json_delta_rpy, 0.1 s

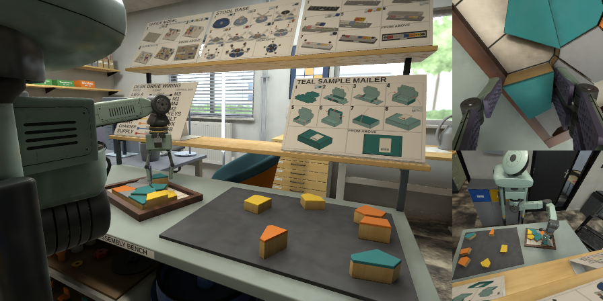R 684 215 60, 0 0 -100, -64 77 0, 60. Base. Camera 11 -396 310, 87 45 -18, 46 -89 1

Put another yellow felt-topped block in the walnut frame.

{"arm": {"position": {"x": 0.0, "y": -0.1, "z": 4.5}, "grip": 0.58}}
